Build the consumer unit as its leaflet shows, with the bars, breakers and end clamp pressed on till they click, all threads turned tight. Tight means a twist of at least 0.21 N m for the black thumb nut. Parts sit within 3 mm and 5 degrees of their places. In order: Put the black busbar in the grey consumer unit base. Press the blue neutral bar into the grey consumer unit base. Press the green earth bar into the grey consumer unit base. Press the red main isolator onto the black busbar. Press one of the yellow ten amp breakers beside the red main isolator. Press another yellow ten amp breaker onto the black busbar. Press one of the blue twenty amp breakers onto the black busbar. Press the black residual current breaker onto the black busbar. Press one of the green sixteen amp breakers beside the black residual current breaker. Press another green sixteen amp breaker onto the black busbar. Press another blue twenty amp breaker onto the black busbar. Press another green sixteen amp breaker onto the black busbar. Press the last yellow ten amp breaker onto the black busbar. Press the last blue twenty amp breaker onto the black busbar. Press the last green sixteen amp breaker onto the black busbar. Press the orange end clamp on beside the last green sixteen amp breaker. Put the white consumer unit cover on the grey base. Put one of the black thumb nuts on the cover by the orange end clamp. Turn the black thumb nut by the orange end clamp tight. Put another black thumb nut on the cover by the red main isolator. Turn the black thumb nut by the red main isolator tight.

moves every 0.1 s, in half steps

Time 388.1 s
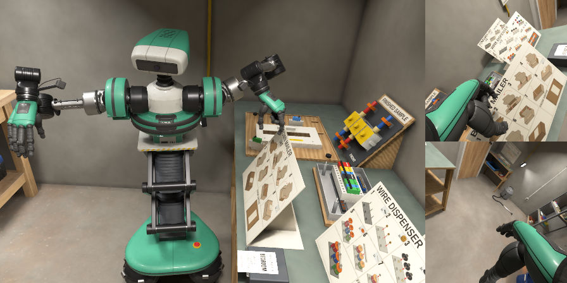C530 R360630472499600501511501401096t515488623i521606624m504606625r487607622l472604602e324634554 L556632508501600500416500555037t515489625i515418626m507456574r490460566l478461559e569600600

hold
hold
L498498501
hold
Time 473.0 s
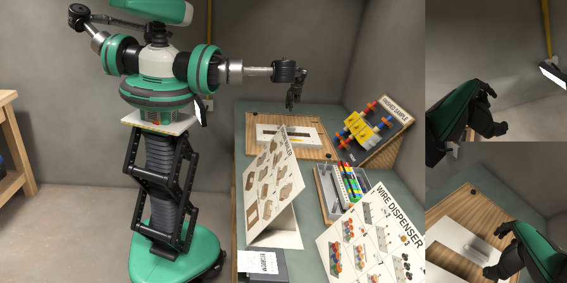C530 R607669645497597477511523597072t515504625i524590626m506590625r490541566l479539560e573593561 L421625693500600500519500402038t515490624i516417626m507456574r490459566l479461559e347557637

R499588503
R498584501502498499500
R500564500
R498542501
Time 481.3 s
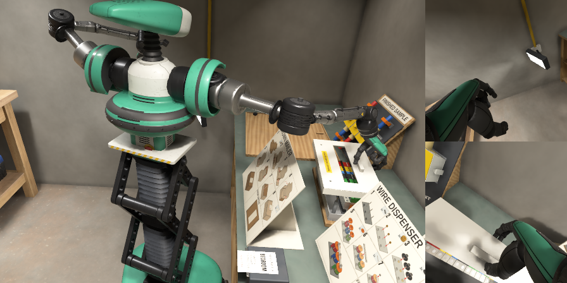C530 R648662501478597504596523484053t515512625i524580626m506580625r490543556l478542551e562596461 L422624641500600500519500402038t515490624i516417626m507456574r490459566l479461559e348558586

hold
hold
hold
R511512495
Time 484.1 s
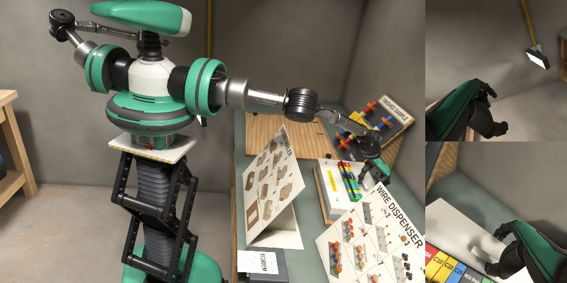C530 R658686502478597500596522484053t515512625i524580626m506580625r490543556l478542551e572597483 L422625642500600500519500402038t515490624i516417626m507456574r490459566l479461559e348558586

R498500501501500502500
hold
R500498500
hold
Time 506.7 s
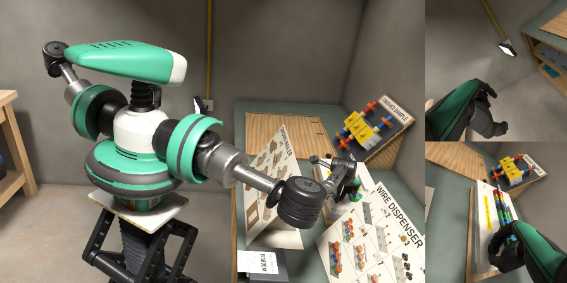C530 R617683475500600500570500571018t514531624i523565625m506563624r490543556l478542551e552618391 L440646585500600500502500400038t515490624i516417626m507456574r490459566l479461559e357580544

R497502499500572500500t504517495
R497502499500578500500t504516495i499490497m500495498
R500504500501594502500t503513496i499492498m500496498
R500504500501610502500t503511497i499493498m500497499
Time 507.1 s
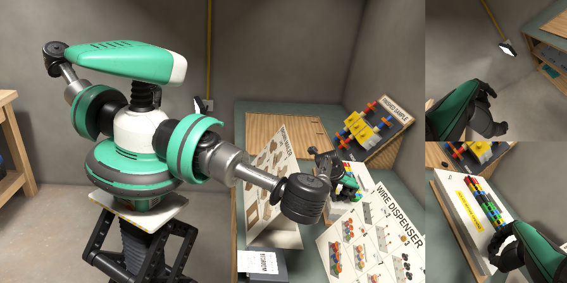C530 R617683475500600501597500524018t514531624i524565625m507563624r490543556l478542551e555617394 L440646585500600500502500400038t515490624i516417626m507456574r490459566l479461559e357580544

R500502500500620500500t503509497
R500502500498622501500t503509498m500498500
R500504500498622501500e548480608
R499502498498622501500t503513496m500497499
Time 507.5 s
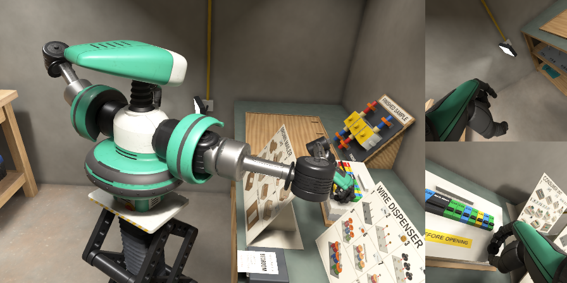C530 R617683475500600501583501444019t515530624i524565625m507563625r490543556l478542551e564614412 L440646585500600500502500400038t515490624i516417626m507456574r490459566l479461559e357580544

R499500498498624501500t503514496i498493498
R499504498498624501500
R499502498498624501500t503513496
R498502496499620503500
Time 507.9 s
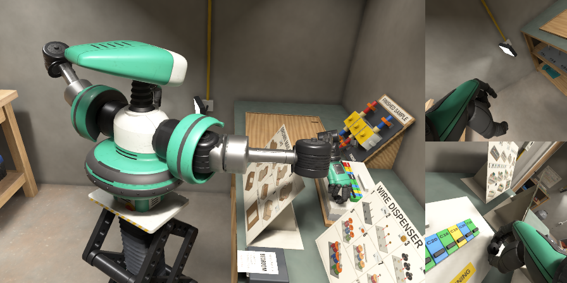C530 R616683475501600500512500401019t514529624i523564625m507563624r490543556l478542551e569613432 L440647586500600500502500400038t515490624i516417626m507456574r490459566l479461559e357580544

R498502496501608502500t503515496e501516572
R498502496501590502500t504517495i499493498m499497499
R498502496500556500500t504520494i499492498
R497502495m500496498
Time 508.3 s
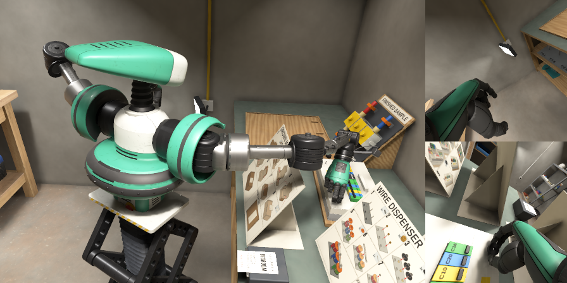C530 R616683476500600500453500412019t514529624i523564625m506562624r490543556l478542551e568616444 L440647585500600500502500400038t515490624i516417626m507456574r490459566l479461559e357580544

Rt504519495m500497499
hold
Rt503514497i499495499m500498500
R503498496t501505499i500498500m500499500
R505496497t500500499i500501500m500501500
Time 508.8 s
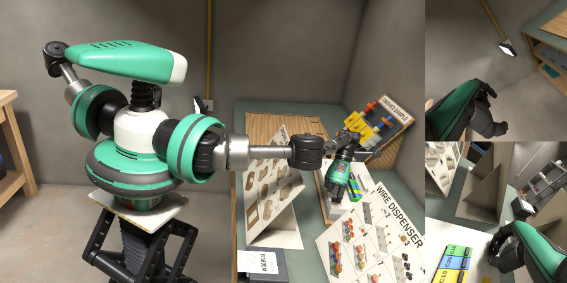C530 R616683476501600500451500413019t514528624i523563625m506561624r490543556l478542551e568616444 L440647585500600500502500400038t515490624i516417626m507456574r490459566l479461559e357580544

R505496497t500499500i500501500
R504496495500496500500t501498499i500502499m500502499
R504496498500470500500t501498500i500503500m500502500
R502498499500438500500t501495500i500506500m500507500r500499501l500499501
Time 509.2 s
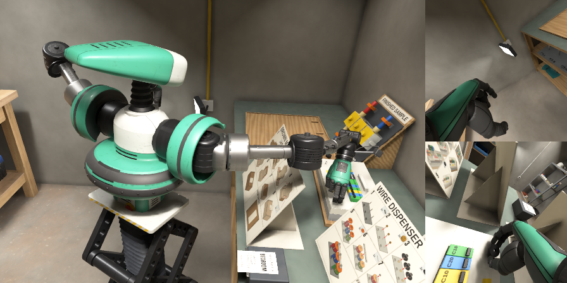C530 R617682475500600500458500409025t514525624i523566625m506564624r490543556l478542551e568616443 L440646585500600500502500400038t515490624i516417626m507456574r490459566l479461559e357580544

R500498500498410501500t501493500i500507500m500511500r500498504l500500503e503476449
R498498501498396501500t501495500i500506500m500510500r500499503l500499503
R498496501498388501500m500505501r500499507l501497504
R498498501500388500500r500499505l501498505
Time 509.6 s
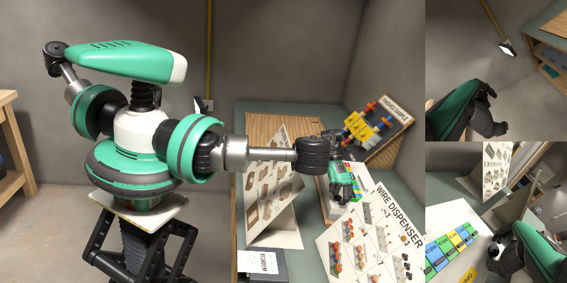C530 R617682475500600500525499403040t515519624i523573625m506575625r490541560l478540555e568612430 L440646585500600500502500400038t515490624i516417626m507456574r490459566l479461559e357580544

R498498501500388500500r500499505l500500503
R498500501500388500500m500499500r500500502l500501503
R497498499498386501500i501501501r500500502l501500502
R497500499500386500500l501500501
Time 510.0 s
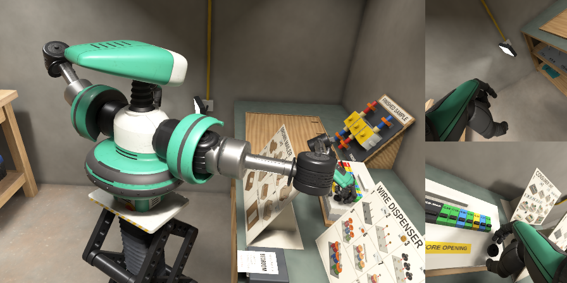C530 R617682475500600500587500450040t515519624i523574625m506575625r490540565l478539559e564614411 L440646585500600500502500400038t515490624i516417626m507456574r490459566l479461559e357580544

R497500499500388500500l501500501
R499502498500388500500e451518417
R499500498500392500500
R501502497502396499500
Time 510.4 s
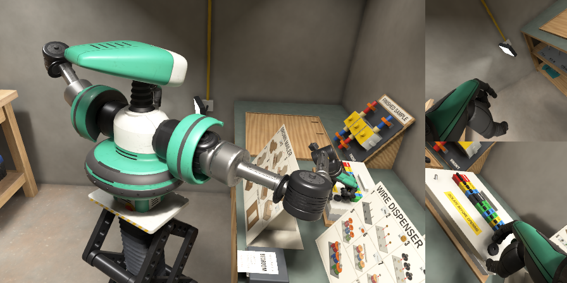C530 R617682476500600499599500517040t515519624i524575626m506574625r490540566l479539560e555617394 L440646585500600500502500400038t515490624i516417626m507456574r490459566l479461559e357581544

R501500497502406499500e473512469
R504500498502414499500
R504500500502424499500
R504504498500436500500
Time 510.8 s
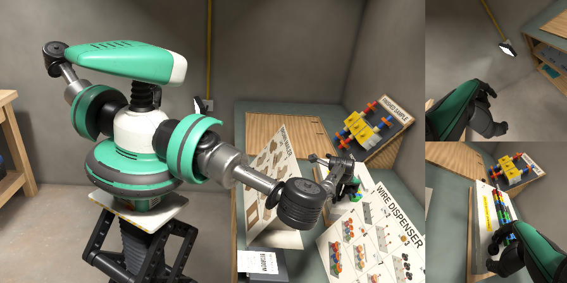C530 R616682476501600500563500578040t515519624i524574626m506574625r490540566l479539560e552618390 L440646585500600500502500400038t515490624i516417626m507456574r490459566l479461559e357580544

R502506499500460500500
R500510500
R499510498501496502500
R499508498
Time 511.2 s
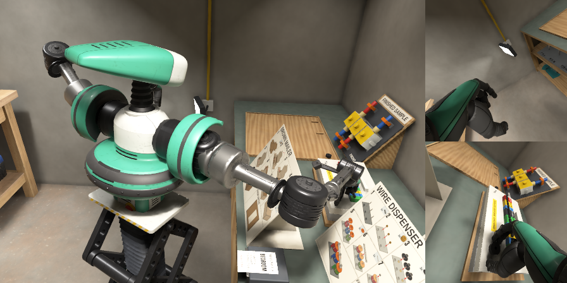C530 R617684476500600500548499588040t515519624i524574626m506574625r490540566l479539560e553618392 L440646585500600500502500400038t515490624i516417626m507456574r490459566l479461559e357580544

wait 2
Ri499500499
hold
Rt500501501i500497500m500498500
R500498500t500507500i500491500m500492500
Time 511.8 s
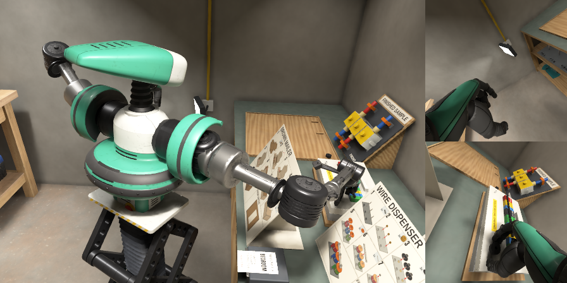C530 R616684476500600500547500588038t515520624i524573625m506573625r490540566l479539560e553618392 L440646585500600500502500400038t515490624i516417626m507456574r490459566l479461559e357580544

R500492500t501507499i500495500m500496499
R503490501t503528492i499488497m500487496r500500498l500500498
R500494500500502500500t505544480i498480493m499479491r500500497l500500497
R500496500500516500500t506545475i497477491m499477489
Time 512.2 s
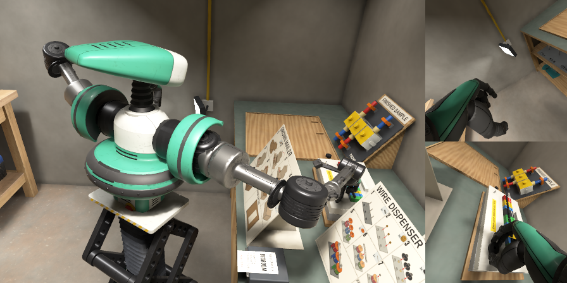C530 R617683475499600500549500587018t515532622i524566624m506564623r490540564l479539558e553618391 L440646585500600500502500400038t515490624i516417626m507456574r490459566l479461559e357580544

R499496503502532499500i497477490m499480490r500500497l501500497
R499496503502548499500t507543475i496474490m499478490r500500497
R500496504500556500500t506541477i497476491m498479491l501501498
R500496504500562500500t506537481i497478492m498481492r500500497l500500498e500506504
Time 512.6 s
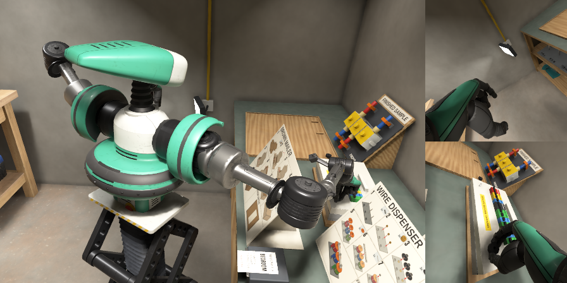C530 R617683475500600500575500566017t514532623i524565625m506563624r490540561l479540555e552618390 L440646585500600500502500400038t515490624i516417626m507456574r490459566l479461559e357580544

R499498503500564500500t505532485i498483494m498485493l500500498
R501498502502568499500t505525490i498488496m501490496r500501497l500500498
R500498504500572500500t504517494i498492497m499493497r500501497l500501498
R502498504500588500500t503512496i499494498m499495498l500501498
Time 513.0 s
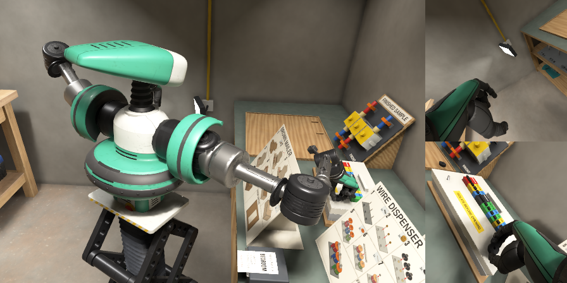C530 R617682475500600500597500523019t515531623i524566625m506564624r490541558l479540552e554618393 L440646585500600500502500400038t515490624i516417626m507456574r490459566l479461559e357580544

R502498504500604500500t503510497i499495499m500496499r500501498
R504498503500614500500t503513497i499493499l500501499
R504498503500616500500t503521493i498489497m500492497r500502499
R503498501500616500500t504524491m499491496
